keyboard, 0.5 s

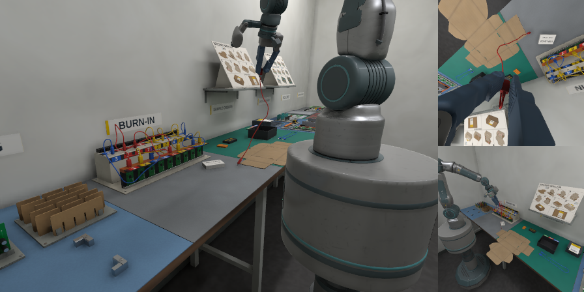R 171 -39 1040, -9 91 40, -99 -5 -12, 14. Base. Camera 1177, 0 27 96, 100 0 0

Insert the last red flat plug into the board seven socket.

> a72 f97 s40 k1 q20 x14
